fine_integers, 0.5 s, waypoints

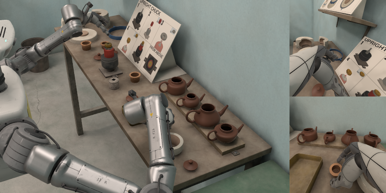R 581 -78 885, 9 51 -86, 98 -18 0, 37, tips 12 13 134, 16 85 136, 7 47 80, -11 44 71. L 613 558 1032, 72 -18 -67, -24 -97 0, 104, tips 9 10 133, 25 -112 135, 7 -113 135, -11 -113 131. Base. Camera 81 -1075 1766, 34 76 -56, 91 -42 -3
58085,-7844,88458,-21016,-17473,-5829,3750,1235,1263,13409,1650,8535,13575,666,4731,8017,-1064,4388,7120,61346,55792,103200,27647,-3360,12288,10370,877,992,13309,2490,-11245,13485,651,-11259,13531,-1135,-11320,13130,0,0,0

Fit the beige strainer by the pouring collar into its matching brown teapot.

58120,-7759,88261,-21031,-17460,-5847,2812,1365,1743,13404,1658,7468,13579,667,4729,8068,-1063,4396,7140,61334,55778,103209,27649,-3366,12289,10370,877,987,13311,2493,-11248,13484,652,-11251,13532,-1135,-11319,13130,-3,-2,0
